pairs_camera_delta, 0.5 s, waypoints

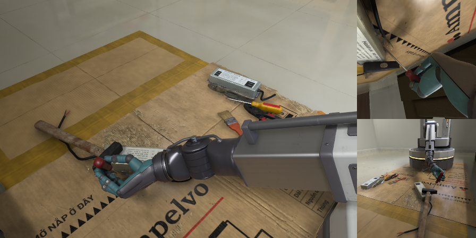R -167 112 657, -88 -36 32, -37 93 3, 15, tips 14 30 121, 19 62 123, 2 59 123, -13 55 119, -28 56 107. Camera 655, 0 -73 -68

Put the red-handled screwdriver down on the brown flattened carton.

position x=+0 y=+2 z=+1 rotation rx=+0.1 ry=+1.0 rz=+3.1 grip=-14 thumb thumb_x=+4 thumb_y=+42 thumb_z=-24 index index_x=+1 index_y=-27 index_z=-11 middle middle_x=+2 middle_y=-13 middle_z=-6 ring ring_x=+1 ring_y=-4 ring_z=-2 little little_x=+0 little_y=+0 little_z=+0
